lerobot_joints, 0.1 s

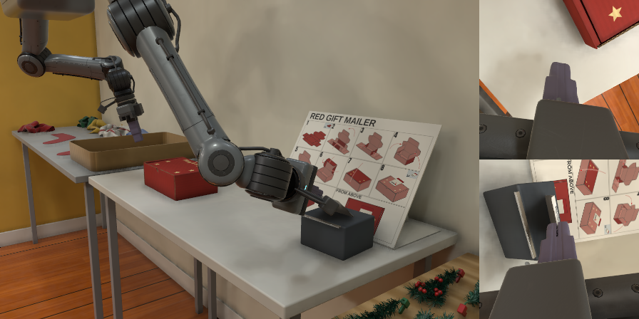R joints -5 55 -49 32 46 56 2, 339 -642 141, 86 34 -37, 38 4 92, 0. L joints -5 43 -32 119 -58 -54 65, 300 179 153, 21 -19 -96, -66 -75 0, 0. Torso joints 702. Base. Camera -269 -1239 392, 57 80 -21, 82 -58 0
{"right_j1.pos": -5.3, "right_j2.pos": 55.0, "right_j3.pos": -49.4, "right_j4.pos": 32.2, "right_j5.pos": 45.6, "right_j6.pos": 56.1, "right_j7.pos": 1.8, "right_grip.pos": 0, "left_j1.pos": -4.7, "left_j2.pos": 42.9, "left_j3.pos": -32.5, "left_j4.pos": 118.9, "left_j5.pos": -58.5, "left_j6.pos": -54.2, "left_j7.pos": 64.8, "left_grip.pos": 0, "t1.pos": 702.3, "forward.pos": 0.0, "left.pos": 0.0, "turn_left.pos": 0.0}

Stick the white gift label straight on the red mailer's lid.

{"right_j1.pos": -8.5, "right_j2.pos": 57.0, "right_j3.pos": -47.7, "right_j4.pos": 36.2, "right_j5.pos": 49.6, "right_j6.pos": 54.4, "right_j7.pos": 3.7, "right_grip.pos": 0, "left_j1.pos": -4.7, "left_j2.pos": 42.9, "left_j3.pos": -32.5, "left_j4.pos": 118.9, "left_j5.pos": -58.5, "left_j6.pos": -54.2, "left_j7.pos": 64.8, "left_grip.pos": 0, "t1.pos": 702.3, "forward.pos": -0.1, "left.pos": 0.0, "turn_left.pos": 0.0}
